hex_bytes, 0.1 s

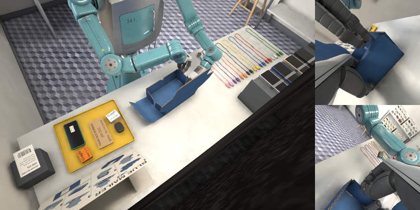R 182 791 676, 0 100 -9, 77 6 64, 0, tips 14 41 124, 21 51 125, 4 49 124. L 236 868 617, -8 96 -29, 76 24 61, 4, tips 14 -37 123, 20 -56 125, 4 -56 126. Base. Camera 890, 5 87 50, 100 -6 0

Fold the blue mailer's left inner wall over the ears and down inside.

803802827800800800FFF800800800800800800800800800800800800800800800FFF800800800800800800800800800800800800
